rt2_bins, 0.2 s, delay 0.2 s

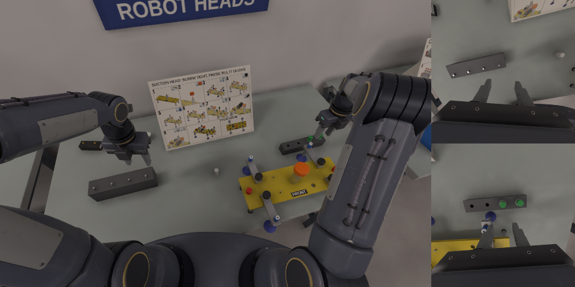R 542 -405 995, 0 0 -100, 30 -95 0, 40. L 359 251 1066, 0 0 -100, 0 -100 0, 51. Base. Head 1 54. Camera 47 2 1596, 59 2 -81, 3 -100 0

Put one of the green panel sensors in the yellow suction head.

0 134 130 121 128 128 128 161 128 128 128 128 128 128 136 128 128 128 128 128
